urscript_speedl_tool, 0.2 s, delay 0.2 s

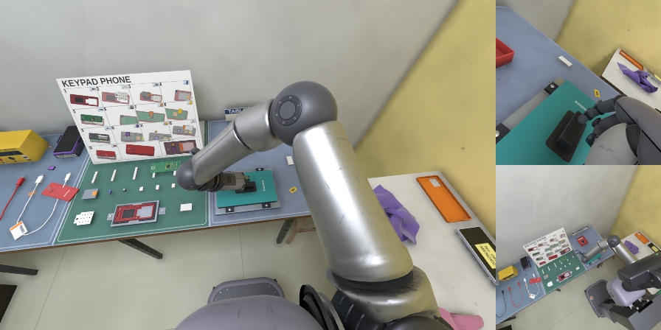R -43 559 314, -3 96 27, 99 0 13, 46, tips 13 0 102, 12 80 103, 5 37 62, -8 34 55. Base. Camera 1441, 0 82 57, 100 0 0

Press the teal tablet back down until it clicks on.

speedl(in_tool([-0.006, 0.001, 0.023, 0.00, 0.00, 0.00]), a=5)
rq_move(110)
set_thumb([0.000, 0.000, 0.000])
set_index([0.000, 0.000, 0.000])
set_middle([0.000, 0.000, 0.000])
set_ring([0.000, 0.000, 0.000])
set_base([0.000, 0.000, 0.00])
